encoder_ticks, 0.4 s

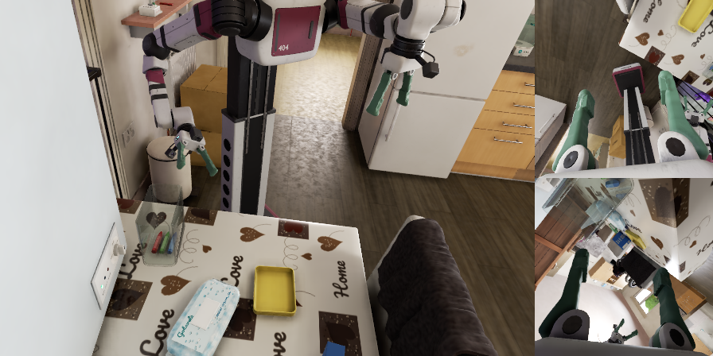R joints -58 34 101 -139 -29 -33, 185 -387 128, 93 -24 -29, 7 86 -50, 100. L joints 96 -3 27 -160 115 -150, 525 -56 407, 0 0 -100, 0 -100 0, 100. Torso joints 837. Camera 942 -767 739, -60 52 -60, 60 80 9
1391,2438,3198,462,1718,1670,100,3135,2014,2356,227,3356,339,100,837

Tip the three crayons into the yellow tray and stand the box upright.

1506,2337,2961,508,1493,1910,100,3135,2014,2356,227,3356,339,100,837
